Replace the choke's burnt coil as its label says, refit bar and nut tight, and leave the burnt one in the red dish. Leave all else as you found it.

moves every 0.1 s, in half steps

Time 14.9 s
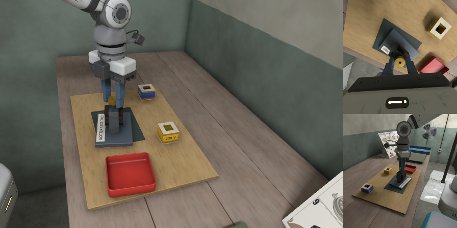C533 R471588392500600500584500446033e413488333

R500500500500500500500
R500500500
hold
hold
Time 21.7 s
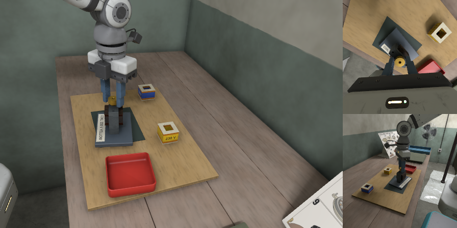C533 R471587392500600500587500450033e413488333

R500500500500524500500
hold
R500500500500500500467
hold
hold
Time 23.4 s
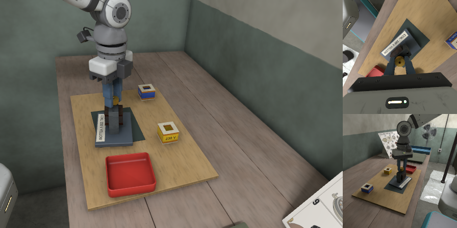C533 R471587392499600500533500594025e413488332

R500498500499388498500
R501498502499388498500
R501498502499388498500
R501498502499388498500
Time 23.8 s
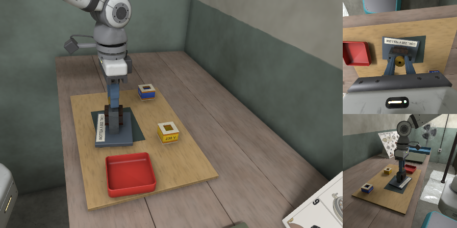C533 R471587392499600500452500588025e413488333

R501498502499388498500
R501498502502388499500
R501498502502390499500
R501498502499390498500
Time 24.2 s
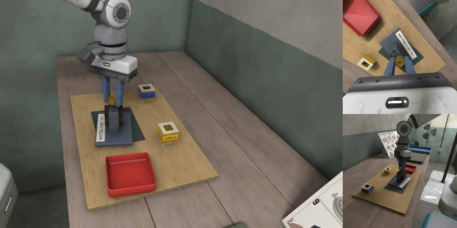C533 R471587392499600500403499524025e413488332

R501498502501388497500
R501498502502388499500
R499498503500388500500
R499498503501388497500
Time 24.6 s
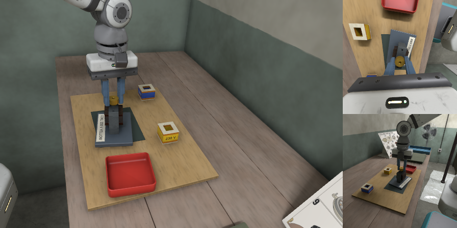C533 R471587392499600500417499444025e413488333

R499498503502388499500
R498498501500388500500
R498498501502388499500
R498498501502390499500
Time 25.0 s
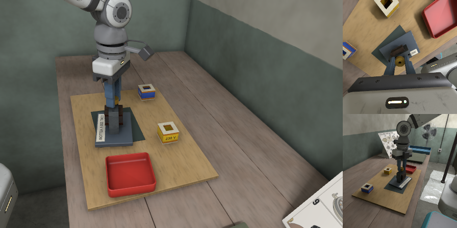C533 R471587392500600500487500401025e413488333

R498498501500390500500
R498498501500396500510
R498498501502434499507
R500498500502476499500
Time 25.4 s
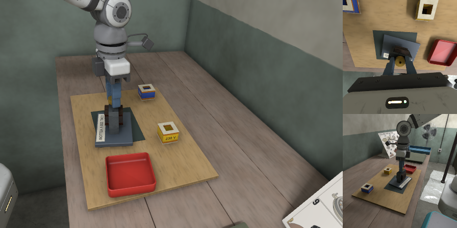C533 R471587392500600500553500415033e412488332

hold
hold
hold
hold
hold
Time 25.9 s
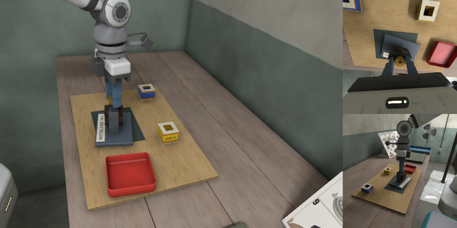C533 R471587392500600500554500416032e412488332

R500500500500546500500
R500500500500592500500
R500500500501610502500
R500500500501612502500
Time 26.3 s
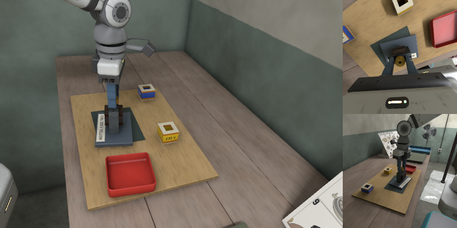C533 R471587392500600501493501400032e413488332

R500498500500612500500
R498498501500612500500
R498500501500612500500
R499500498500612500500
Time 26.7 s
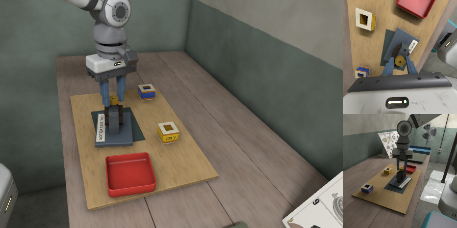C533 R471587392500600500428500431032e412488332

R500500500501610502500
R500500500501610502500
R500500500500612500500
R500500500500612500500
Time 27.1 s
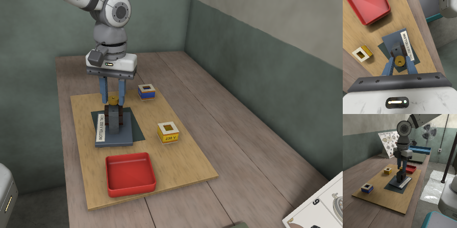C533 R471587392500600500402500518032e412488332

R500498500500612500500
R500500500501612502500
R500500500501612502500
R499500498500612500500
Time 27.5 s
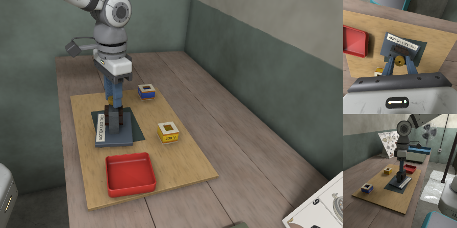C533 R471587392500600500447500585032e413488332

R500500500500610500500
R500500500500610500500
R500500500500612500500
R500498500500612500500
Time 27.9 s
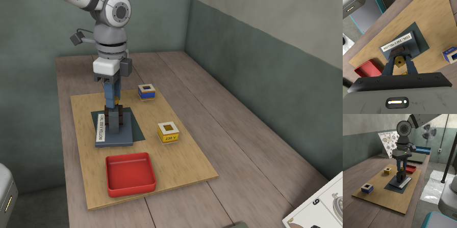C533 R471587392500600500528500596032e413488333

R500498500500612500500
R500500500501612502500
R500500500502612499500
R500500500500612500500
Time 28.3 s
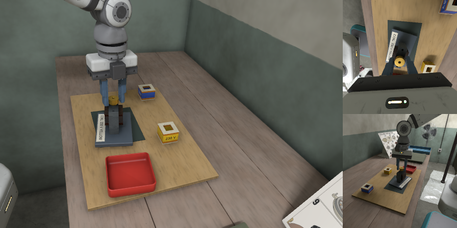C533 R471587392500600500590500544032e413488332

R500500500500610500500
R500500500500610500500
R499498498500612500500
R500498500500604500500
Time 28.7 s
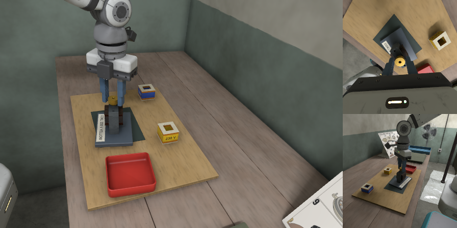C533 R471587392499600500593500463032e413488333

R500500500500566500500
hold
hold
R500500500500500500467
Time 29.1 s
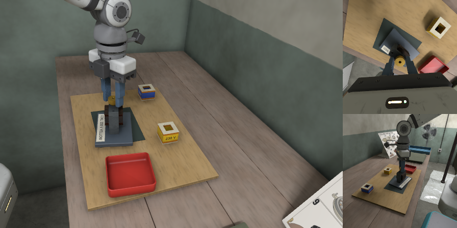C533 R471587392499600500584500446032e413488333

hold
hold
hold
R500500500500492500500
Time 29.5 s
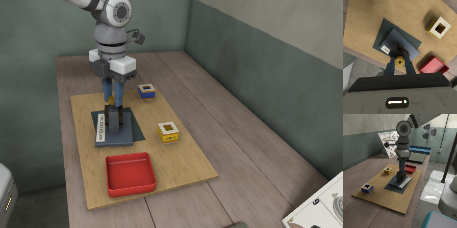C533 R471587392499600500584500446026e413488333

R500500500500454500500
R500498500500414500500
R500498500500396500500
R500498500500392500500
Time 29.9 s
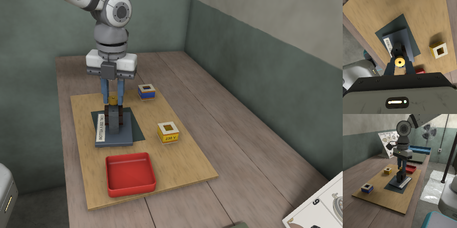C533 R471587392499600500600501496026e413488333

R500498500500390500500
R500498500500390500500
R500498500500392500500
R500498500500392500500
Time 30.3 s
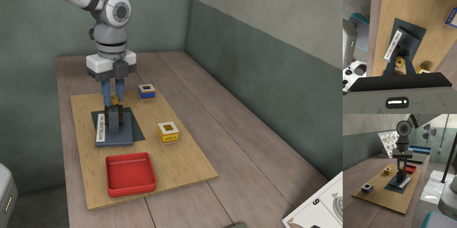C533 R471587392500600500564501577026e413488333

R500498500500392500500
R500498500500392500500
R500498500500390500500
R500498500500390500500
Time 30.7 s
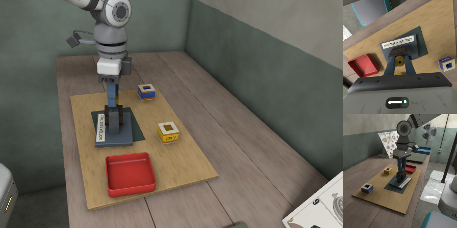C533 R471587392500600500487500599026e413488332

R500498500500392500500
R500498500500392500500
R500498500500392500500
R500498500500392500500
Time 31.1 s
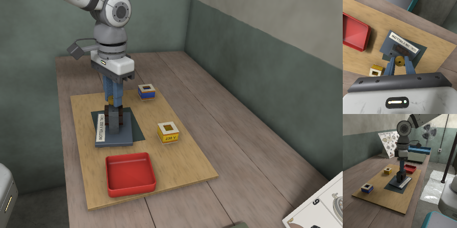C533 R471587392500600500419500559026e412488332

R500498500500390500500
R500498500500390500500
R500498500500392500500
R500498500500392500500
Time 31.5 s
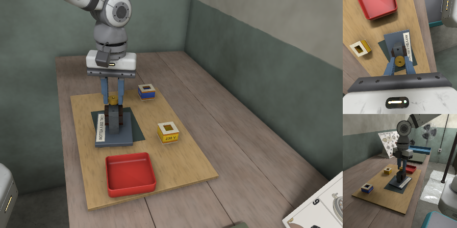C533 R471587392499600500402499482026e413488332

R500498500500390500500
R500498500500390500500
R500498500500392500500
R500498500500392500500
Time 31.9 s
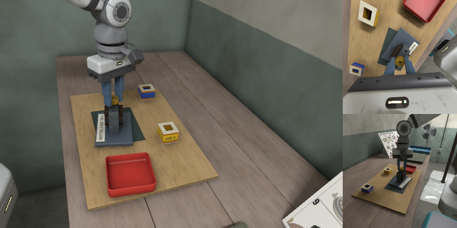C533 R471587392499600500446500416026e413488332

R500498500500392500500
R500498500500392500500
R500498500500390500500
R500498500500396500500
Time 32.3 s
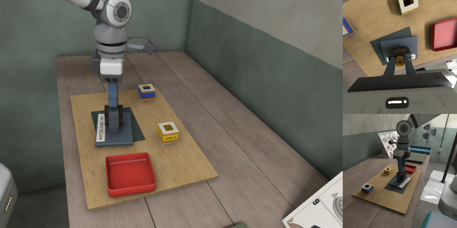C533 R471587392499600500524500403026e413488332

R500496500500420500500
R500494500502448499500
R500494500502474499500
hold
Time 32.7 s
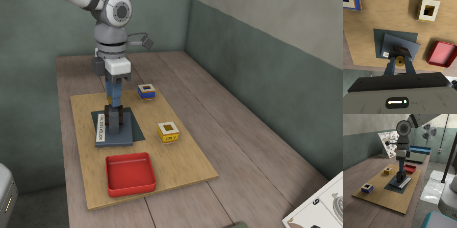C533 R471587392499600500555500416026e413488332

hold
R500494500500502500510
R500494500500502500507
hold
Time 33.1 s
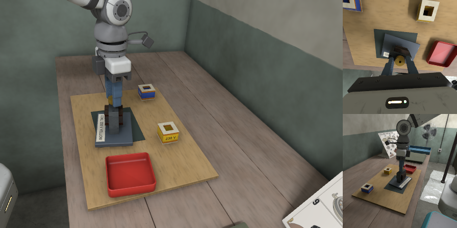C533 R471586392499600500554500416035e413488332

hold
hold
hold
R500500500500546500500
R500500500500592500500
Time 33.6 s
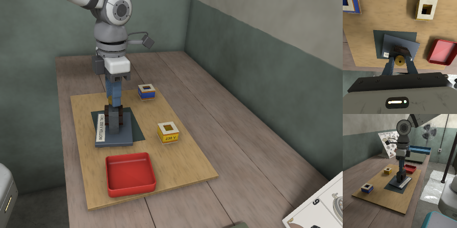C533 R471586392499600500542500409033e412488332

R500500500500610500500
R500500500500610500500
R500500500500612500500
R500500500500612500500
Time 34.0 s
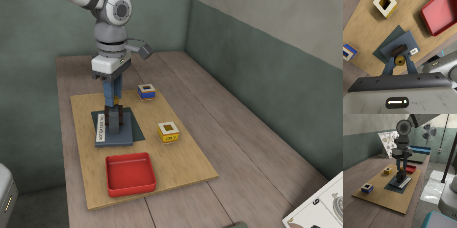C533 R471586392499600500462500408033e412488332

R500500500500612500500
R500500500500612500500
R499500498500610500500
R499500498500610500500
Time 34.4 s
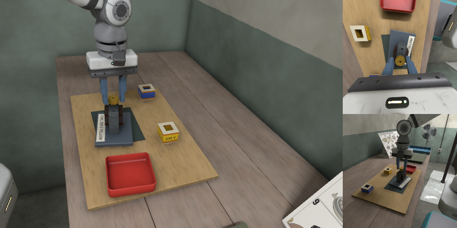C533 R471586392500600500406500466033e412488332

R500500500500612500500
R500500500500612500500
R500500500500612500500
R498500501500612500500
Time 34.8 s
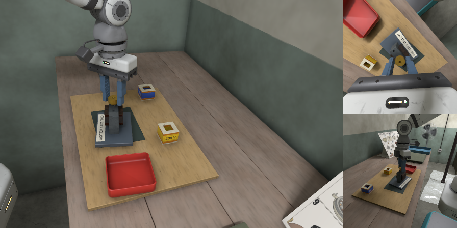C533 R471586392500600500412500547033e412488332

R498500501501610502500
R500500500501610502500
R502500499500612500500
R500500500500612500500
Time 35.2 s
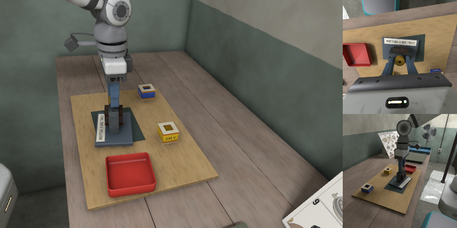C533 R471586392500600500476500597033e412488332

R500500500500612500500
R500500500500612500500
R500500500502612499500
R500500500502610499500
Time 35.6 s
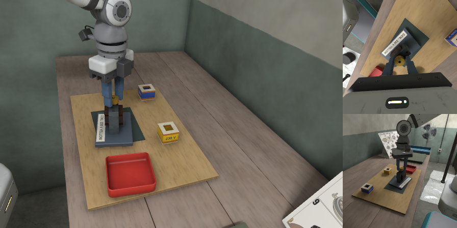C533 R471586392500600500556500583033e412488332

R500500500500610500500
R500500500500612500500
R500500500500612500500
R499500498500612500500
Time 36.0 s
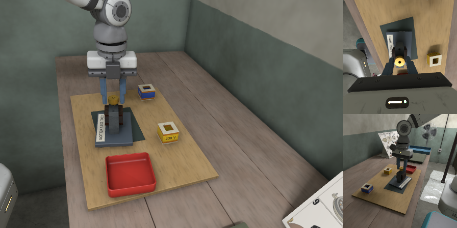C533 R471586392500600500599500514033e412488332

R500500500500612500500
R500500500502604499500
R500500500502564499500
R500500500500524500500
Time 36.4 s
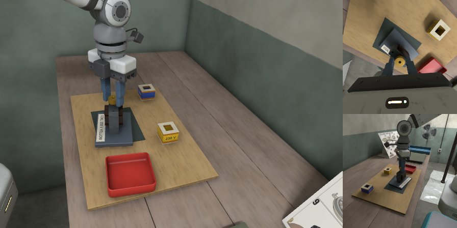C533 R471587392500600500585500448033e412488332

hold
R500500500500500500467
hold
hold
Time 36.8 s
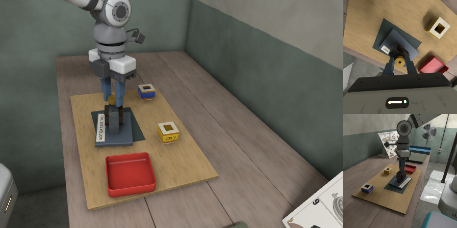C533 R471587392500600500584500446027e412488332

hold
R500500500500492500500
R500498500500454500500
R500498500500414500500
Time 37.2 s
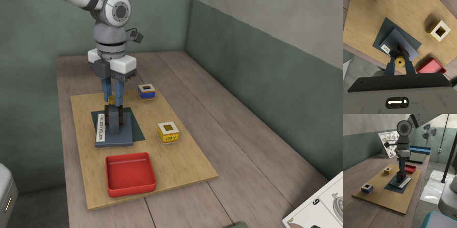C533 R471587392500600500591500459025e412488332

R500498500500394500500
R500498500500392500500
R500498500500392500500
R500498500500392500500
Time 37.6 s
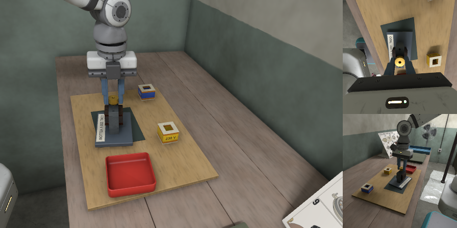C533 R471587392500600500593500536025e412488332

R500498500499390498500
R500498500499390498500
R500498500499392498500
R500498500499392498500
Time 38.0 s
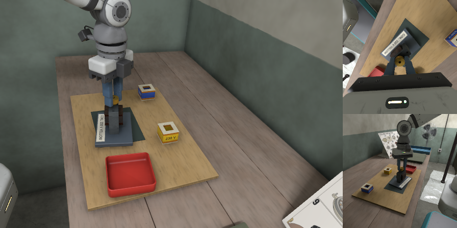C533 R471587392500600500546500589025e412488332

R500498500499392498500
R500498500499390498500
R500498500499390498500
R500498500499392498500
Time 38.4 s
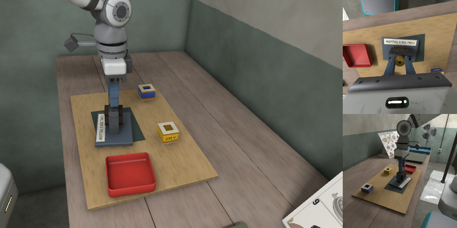C533 R471587392499600500467500594025e413488332

R500498500499392498500
R500498500499390498500
R500498500501390497500
R500498500501392497500
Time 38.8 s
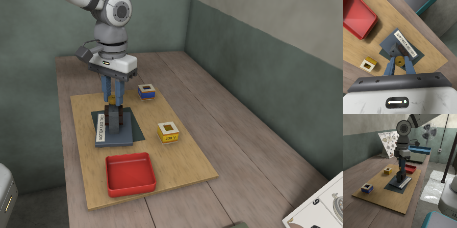C533 R471586392500600500405500531025e412488332

R500498500499392498500
R500500500498392501500
R500500500500392500500
R500500500500392500500
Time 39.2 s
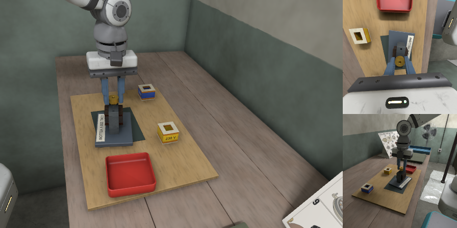C533 R471586392500600500412500453025e412488332

R500498500500390500500
R500498500500390500500
R500498500500392500500
R500500500499392498500
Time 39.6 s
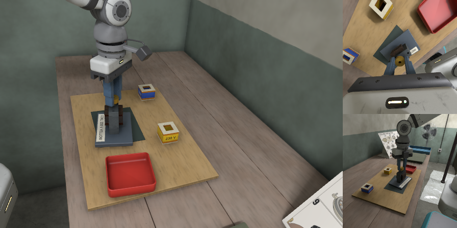C533 R471586392500600500474500403025e412488332

R500500500500392500500
R500498500500396500500
R500496500500420500500
R500496500500448500500
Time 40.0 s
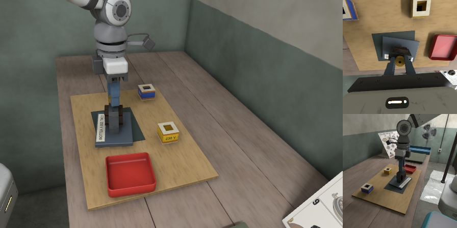C533 R471586392500600500545500411025e412488332

R500496500500474500500
hold
hold
hold
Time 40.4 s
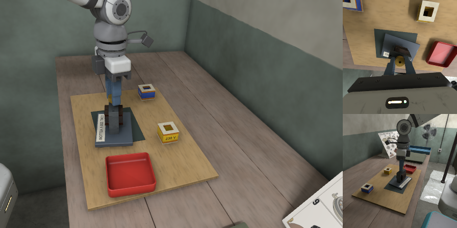C533 R471586392500600500555500416025e412488332

R498490501500508500500
R497480507500514500500
R495482518500524500500
R491492530500530500500
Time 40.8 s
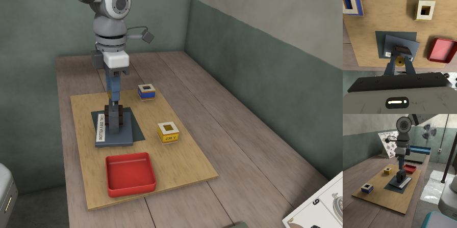C533 R471583394500600500546500411025e412488332

R489500538500534500500
R487504542500534500500
R486508545500534500500
R486512548502536499500
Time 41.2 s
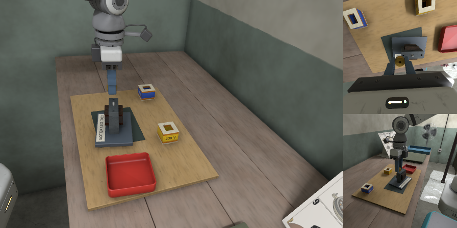C533 R468584403500600499522499402025e413489337

R486518548503536501500
R484520549501534502500
R485524550500534500500
R485528550500534500500
